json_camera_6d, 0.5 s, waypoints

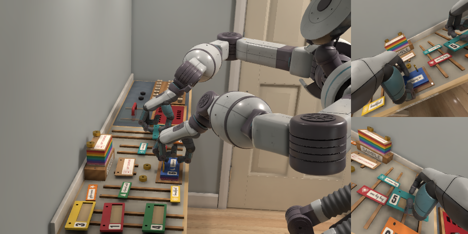R -76 58 1687, -4 98 22, -100 -4 1, 6, tips 24 38 133, 27 75 135, 9 54 88. L -10 150 1452, -5 88 48, 100 6 -1, 13, tips 24 -34 133, 26 -80 136, 9 -55 81. Base. Camera 681, 4 -94 -35
{"right": {"position": [-0.076, 0.058, 1.687], "rotation": [-0.015, 0.216, -0.976, -0.999, -0.041, 0.006], "gripper": 0.006, "thumb": [0.024, 0.038, 0.133], "index": [0.027, 0.075, 0.135], "middle": [0.009, 0.054, 0.088]}, "left": {"position": [-0.010, 0.150, 1.452], "rotation": [0.040, -0.478, 0.878, 0.998, 0.064, -0.011], "gripper": 0.013, "thumb": [0.024, -0.034, 0.133], "index": [0.026, -0.080, 0.136], "middle": [0.009, -0.055, 0.081]}, "base": [0.000, 0.000, 0.000]}

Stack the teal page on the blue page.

{"right": {"position": [-0.066, 0.057, 1.591], "rotation": [-0.044, 0.214, -0.976, -0.998, -0.051, 0.034], "gripper": 0.000, "thumb": [0.025, 0.046, 0.131], "index": [0.028, 0.069, 0.132], "middle": [0.009, 0.054, 0.082]}, "left": {"position": [-0.015, 0.130, 1.393], "rotation": [0.039, -0.482, 0.875, 0.998, 0.056, -0.014], "gripper": 0.017, "thumb": [0.024, -0.032, 0.133], "index": [0.025, -0.084, 0.136], "middle": [0.009, -0.054, 0.092]}, "base": [0.000, 0.000, 0.000]}
